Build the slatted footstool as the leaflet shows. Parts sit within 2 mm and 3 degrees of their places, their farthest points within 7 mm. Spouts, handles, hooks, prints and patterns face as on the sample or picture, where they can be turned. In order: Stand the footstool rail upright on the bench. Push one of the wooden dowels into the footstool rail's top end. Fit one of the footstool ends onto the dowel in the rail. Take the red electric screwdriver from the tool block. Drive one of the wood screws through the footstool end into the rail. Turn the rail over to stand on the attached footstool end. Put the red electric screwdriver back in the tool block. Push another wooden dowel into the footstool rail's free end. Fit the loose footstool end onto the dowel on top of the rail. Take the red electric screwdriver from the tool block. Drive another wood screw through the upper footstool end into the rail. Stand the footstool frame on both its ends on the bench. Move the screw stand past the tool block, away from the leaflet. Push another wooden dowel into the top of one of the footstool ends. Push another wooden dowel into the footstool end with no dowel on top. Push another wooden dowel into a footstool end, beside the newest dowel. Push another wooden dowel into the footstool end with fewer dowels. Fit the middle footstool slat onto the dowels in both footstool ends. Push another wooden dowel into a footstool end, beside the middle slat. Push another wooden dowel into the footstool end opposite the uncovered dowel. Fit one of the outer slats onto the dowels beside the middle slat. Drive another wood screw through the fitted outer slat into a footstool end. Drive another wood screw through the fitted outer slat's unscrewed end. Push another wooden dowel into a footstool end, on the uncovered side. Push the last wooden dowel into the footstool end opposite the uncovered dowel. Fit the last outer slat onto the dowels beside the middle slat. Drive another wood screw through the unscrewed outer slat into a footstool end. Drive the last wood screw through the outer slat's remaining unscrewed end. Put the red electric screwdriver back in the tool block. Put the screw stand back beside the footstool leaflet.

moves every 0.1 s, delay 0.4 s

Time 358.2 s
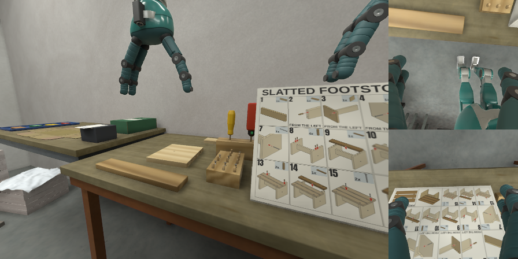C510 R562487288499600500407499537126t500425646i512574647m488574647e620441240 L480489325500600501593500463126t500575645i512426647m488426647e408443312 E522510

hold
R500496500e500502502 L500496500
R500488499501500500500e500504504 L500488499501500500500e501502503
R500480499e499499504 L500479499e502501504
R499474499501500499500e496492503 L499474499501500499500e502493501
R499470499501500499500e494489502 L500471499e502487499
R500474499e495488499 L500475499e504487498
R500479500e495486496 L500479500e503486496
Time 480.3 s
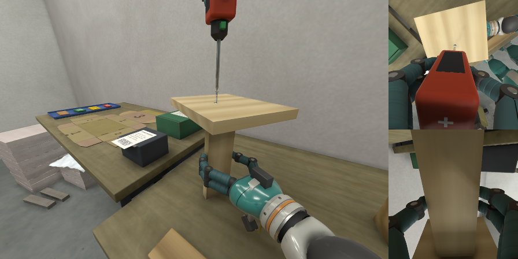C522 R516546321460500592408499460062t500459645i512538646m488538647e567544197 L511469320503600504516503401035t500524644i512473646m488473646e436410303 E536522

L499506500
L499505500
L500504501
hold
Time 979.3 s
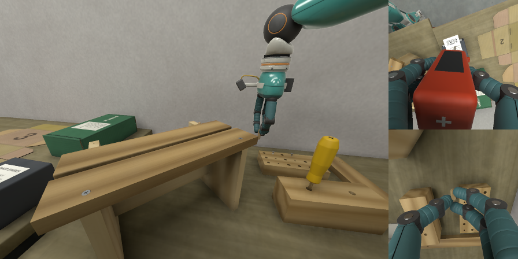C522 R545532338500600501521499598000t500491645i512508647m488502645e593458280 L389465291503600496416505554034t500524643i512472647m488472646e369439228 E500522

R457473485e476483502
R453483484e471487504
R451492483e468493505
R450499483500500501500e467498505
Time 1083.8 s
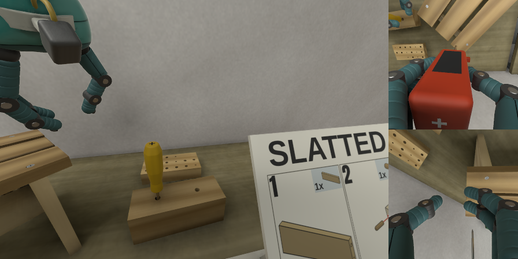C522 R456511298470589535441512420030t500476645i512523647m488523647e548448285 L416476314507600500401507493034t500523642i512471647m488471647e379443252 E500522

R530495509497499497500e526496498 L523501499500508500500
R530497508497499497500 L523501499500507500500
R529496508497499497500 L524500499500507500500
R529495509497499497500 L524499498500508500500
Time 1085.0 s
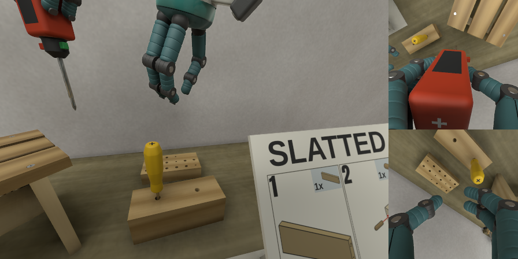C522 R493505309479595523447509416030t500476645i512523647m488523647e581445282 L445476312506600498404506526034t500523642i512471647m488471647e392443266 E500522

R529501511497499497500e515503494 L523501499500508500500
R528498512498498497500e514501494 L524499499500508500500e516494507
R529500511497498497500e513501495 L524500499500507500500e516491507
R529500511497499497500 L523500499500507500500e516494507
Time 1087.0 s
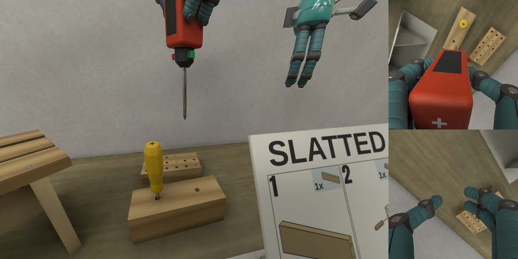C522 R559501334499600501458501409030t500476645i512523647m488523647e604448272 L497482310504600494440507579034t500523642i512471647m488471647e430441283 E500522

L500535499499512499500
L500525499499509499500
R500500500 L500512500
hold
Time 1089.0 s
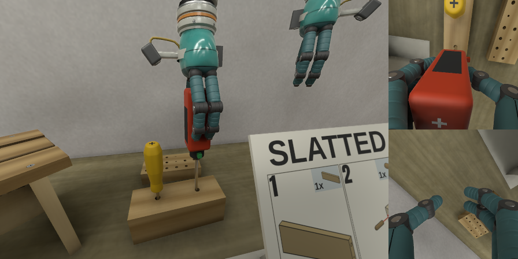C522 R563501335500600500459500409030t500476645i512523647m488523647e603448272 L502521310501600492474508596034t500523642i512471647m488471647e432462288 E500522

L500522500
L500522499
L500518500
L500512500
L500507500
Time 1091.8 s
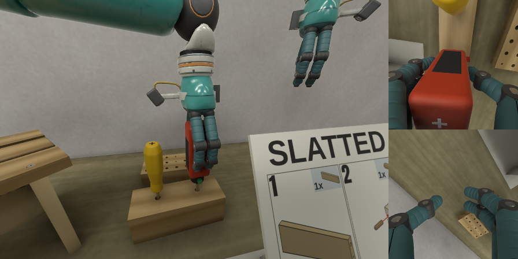C522 R563502335500600500459500409030t500476645i512523647m488523647e603448272 L502536310502600492474508596040t500526643i512468647m488468647e432471288 E500522

Lt500503501m500499500
Li500501500
Li500501500
hold
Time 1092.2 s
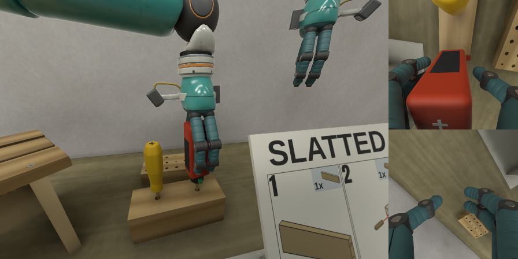C522 R563501335500600500459500409030t500476645i512523647m488523647e603448272 L502537310502600492474508596060t500538645i512460646m488461647e432471288 E500522

hold
L500496500t500509500i500492500m500492500
L500491500t500517500i500483500m500483500
L500484500t500524500i500476500m500476500
L499477500t500519500i500481500
L500468500
L499460501
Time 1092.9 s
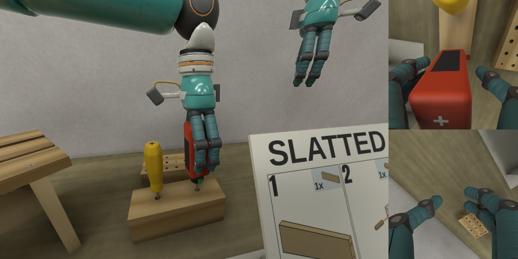C522 R563501335500600500459500409030t500476645i512523647m488523647e603448272 L502535310502600492474508596069t500544646i512458647m488457647e432471288 E500522

L495456508
L490456517m500499500
L484464528501501500500
L479475537
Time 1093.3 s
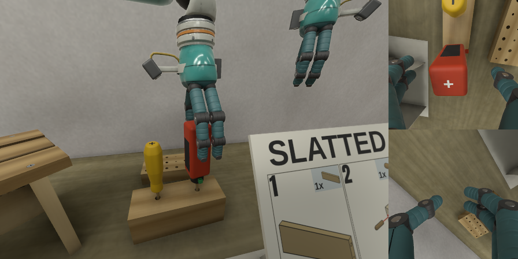C522 R563501335500600500459500409030t500476645i512523647m488523647e603448272 L502524310503600492474508596112t500565646i512436647m488436647e431465288 E500522

L475488542501502501500
L475498543502502501500
L478516537503502501500
L483533529
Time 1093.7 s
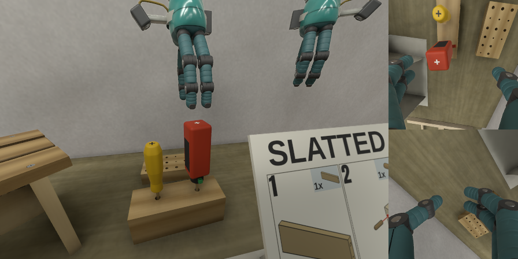C522 R563501335500600500459500409030t500476645i512523647m488523647e603448272 L496507319503600493474507596114t500566646i512436647m488435647e430456287 E500522

L489544519502501500500
L493550512502502500500
L495552509502502501500
L495551509502501501500
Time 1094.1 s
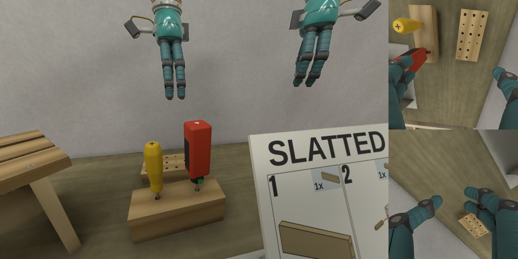C522 R563501335500600500459500409030t500476645i512523647m488523647e603448272 L486510335501600495477505597114t500566646i512436647m488435647e432456287 E500522

L495551509502501500500
L495550509502501500500
L496541507502501500500
L497530505502501500500
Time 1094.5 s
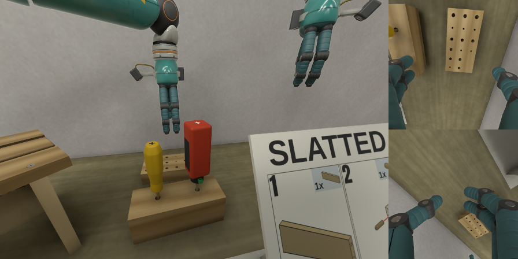C522 R563501335500600500459500409030t500476645i512523647m488523647e603448272 L483531341501600497479503598114t500566646i512436647m488435647e433467288 E500522

L498516503
L500506501
hold
hold
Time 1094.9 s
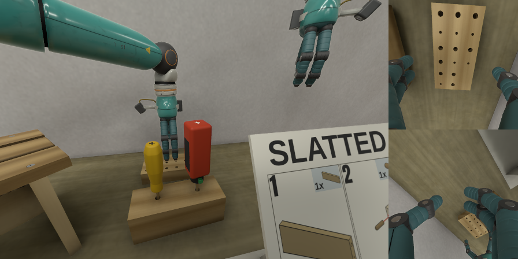C522 R563501335500600500459500409030t500476645i512523647m488523647e603448272 L481549344500600499481501598114t500566646i512436647m488435647e435478288 E500522

L501509500
L501519500
L502526500
L501526500
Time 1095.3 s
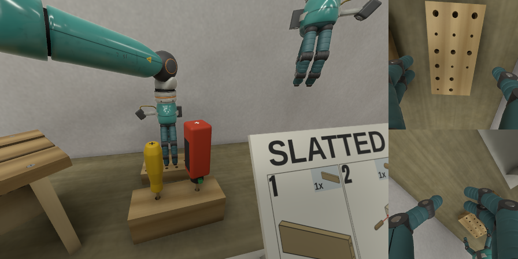C522 R563501335500600500459500409030t500476645i512523647m488523647e603448272 L481553345500600500481500598114t500566646i512436647m488435647e436481288 E500522

L501522500
L500516500
L500511500
L500508500
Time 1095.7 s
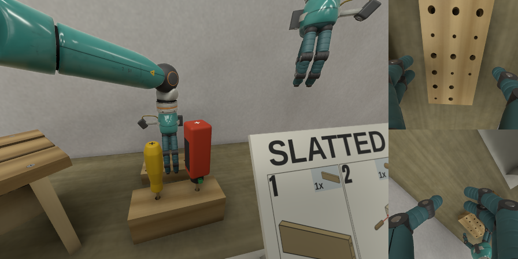C522 R563501335500600500459500409030t500476645i512523647m488523647e603448272 L481562345500600500481500598114t500566646i512436647m488435647e438484287 E500522

L500504500
hold
hold
Lt500491500i500507500m500508500
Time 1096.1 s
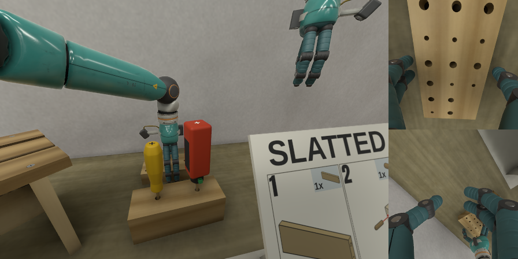C522 R563501335500600500459500409030t500476645i512523647m488523647e603448272 L481568345500600500481500598114t500566646i512436647m488435647e441489286 E500522

Lt500487500i500511500m500511500
L500500500i500511500m500511500
Lt500493500i500511500m500511500
Lt500496500i500511500m500511500
Lt500496500i500499500m500510500
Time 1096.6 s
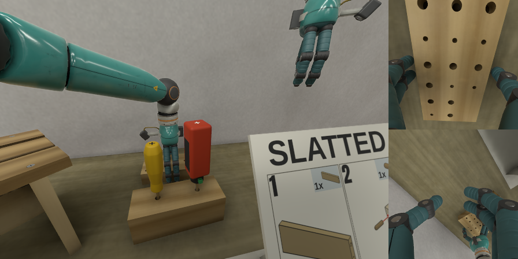C522 R563501335500600500459500409030t500476645i512523647m488523647e603448272 L481569345500600500481500598106t500562646i512439647m488439647e441489286 E500522

Lt500497501i500505500m500506500
Lt500474499i500521499m500520499
Lt500454491i500538494m500536494
Lt500448486i500542492m500542492
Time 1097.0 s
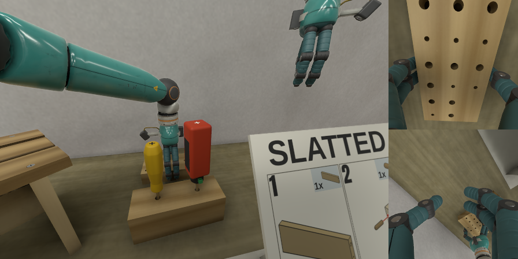C522 R563501335500600500459500409030t500476645i512523647m488523647e603448272 L481569345500600500481500598088t500554646i512449647m488449647e441489286 E500522

Lt500448485i500546489m500546489
Lt500445483
Lt500446483
hold
hold
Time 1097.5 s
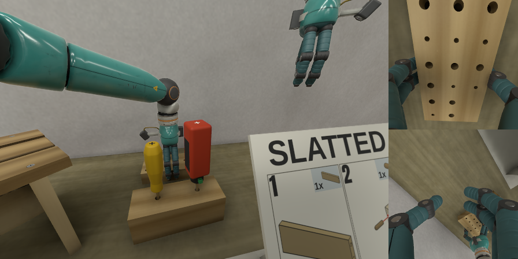C522 R563501335500600500459500409030t500476645i512523647m488523647e603448272 L481569345500600500481500598083t500551646i512451647m488451647e441489286 E500522

L500496499
L500491499
L500482500
L501475499500498500500
L502465497500493500500
L504457493500489500500
L504452491500485500500
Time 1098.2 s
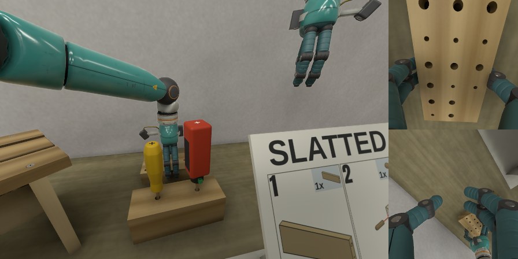C522 R563501335500600500459500409030t500476645i512523647m488523647e603448272 L481568345500600500481500598082t500551646i512451647m488451647e440489286 E500522

L505450489500483500500
L505448489500482500500
L505448489499481500500
L505449490499481500500
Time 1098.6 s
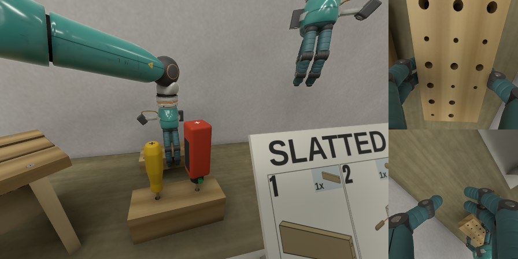C522 R563501335500600500459500409030t500476645i512523647m488523647e603448272 L482554343500600500472500596082t500551646i512451647m488451647e435481287 E500522

L505449490499482500500
L505448489500482500500
L505450488500482500500
L506452487500481500500
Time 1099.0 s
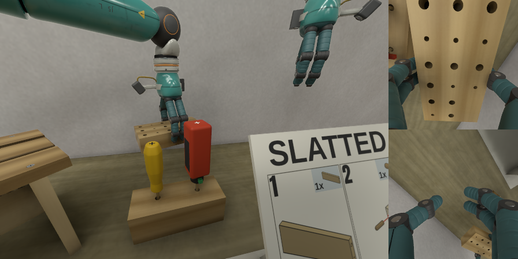C522 R563501335500600500459500409030t500476645i512523647m488523647e603448272 L484532339500600501447500585082t500551646i512451647m488451647e430469288 E500522

L508457483499482500500
L512469474499482500500
L515482465500482500500
L518492458500482500500
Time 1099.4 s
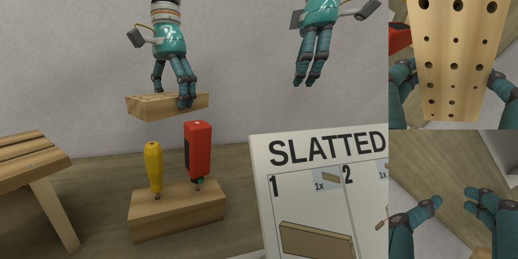C522 R563501335500600500459500409030t500476645i512523647m488523647e603448272 L486510334500600501426500567082t500551646i512451647m488451647e429457287 E500522

L520496456500482500500
L517499462499485500500
L513499471499488500500
L507499485
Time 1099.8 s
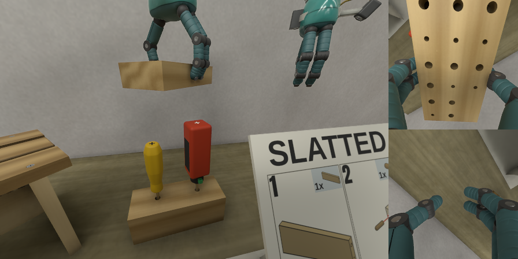C522 R563501335500600500459500409030t500476645i512523647m488523647e603448272 L491497323500600501411500545082t500551646i512451647m488451647e428449285 E500522

hold
hold
hold
B499500501
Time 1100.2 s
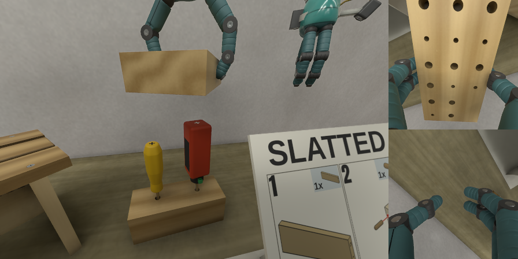C522 R563501335500600500459500409030t500476645i512523647m488523647e603448272 L498497308500600501403500525082t500551646i512451647m488451647e428446285 E500522

B494496509
B485490523
B474482540
B464475553
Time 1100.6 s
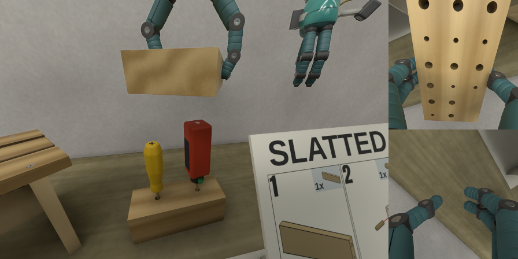C522 R563501335500600500459500409030t500476645i512523647m488523647e603448272 L499497306500600501402500522082t500551646i512451647m488451647e429446285 E500522

B458469562
B455467568
B455467568
L500499501500499500500 B458469564
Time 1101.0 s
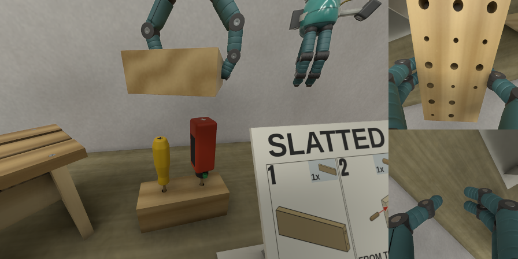C522 R563502335500600499459499409030t500476645i512523647m488523647e604448272 L499497306500600500402500522082t500551646i512451647m488451647e429446284 E500522

B464473556
B471479544
B481487528
B492495513
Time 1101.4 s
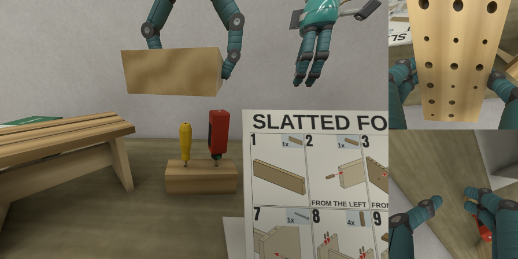C522 R563501335500600500459500409030t500476645i512523647m488523647e603448273 L499497306500600501403500522082t500551646i512451647m488451647e428446285 E500522

hold
hold
hold
hold
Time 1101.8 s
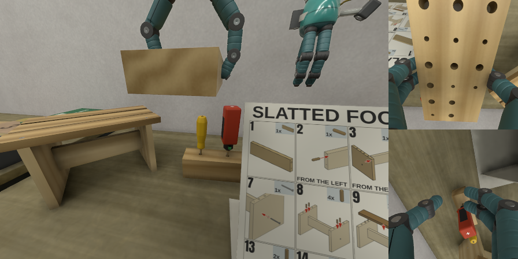C522 R563501335500600500459500409030t500476645i512523647m488523647e603448273 L499496306500600501402500521082t500551646i512451647m488451647e428446285 E500522

hold
hold
hold
hold
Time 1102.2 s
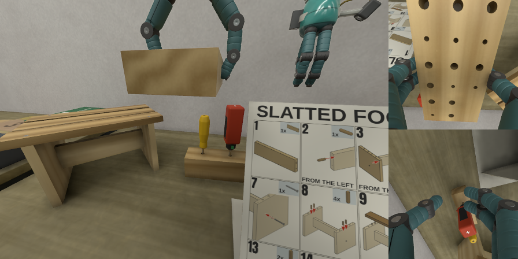C522 R563502335500600499459500409030t500476645i512523647m488523647e604448272 L499497306500600500402500521082t500551646i512451647m488451647e429446284 E500522

hold
L500510499
L500524499
L500538499
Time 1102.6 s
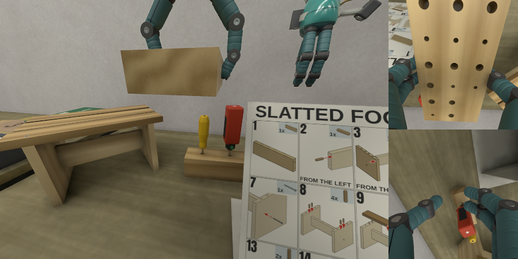C522 R563501335500600500459500409030t500476645i512523647m488523647e603448272 L499497306500600501402500521082t500551646i512451647m488451647e428446284 E500522

L500544500
L500548499
L500549498
L500549498
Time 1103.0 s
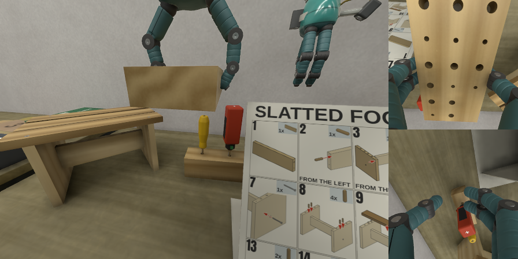C522 R563501335500600500459500409030t500476645i512523647m488523647e603448272 L499502306500600501402500521082t500551646i512451647m488451647e428449285 E500522

L500549499
L500549499
L500549499
L500548499
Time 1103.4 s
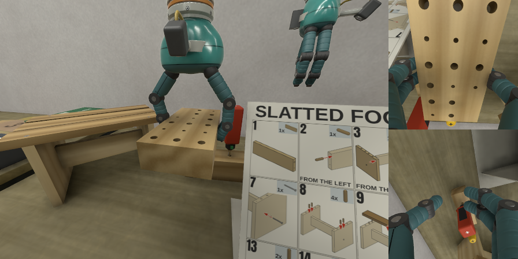C522 R563501335500600500459500409030t500476645i512523647m488523647e603448272 L499523306500600501402500521082t500551646i512451647m488451647e427460287 E500522

L500547499
L500538499500500499500
L500528499
L500514499
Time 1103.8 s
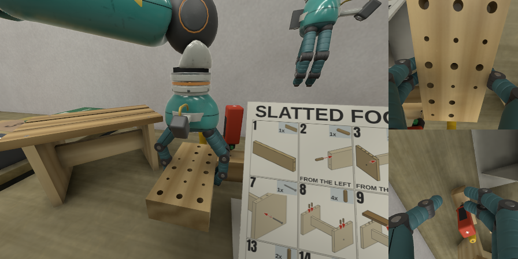C522 R563501335500600500459500409030t500476645i512523647m488523647e603448272 L499545305500600500402500521082t500551646i512451647m488451647e429472287 E500522

L500504499
hold
hold
hold
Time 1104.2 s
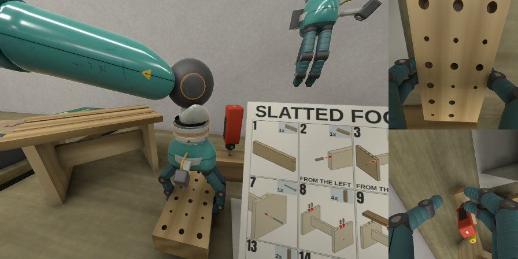C522 R563501335500600500459500409030t500476645i512523647m488523647e603448272 L499563305501600500402501521082t500551646i512451647m488451647e430483287 E500522

hold
hold
L501497501
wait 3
L500501500
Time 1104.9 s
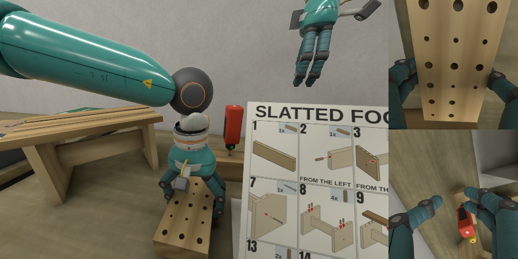C522 R563501335500600500459500409030t500476645i512523647m488523647e603448272 L499564305501600500402501521082t500551646i512451647m488451647e430484286 E500522

L500504500
L500506499
L500507500
L500506500
L500504500
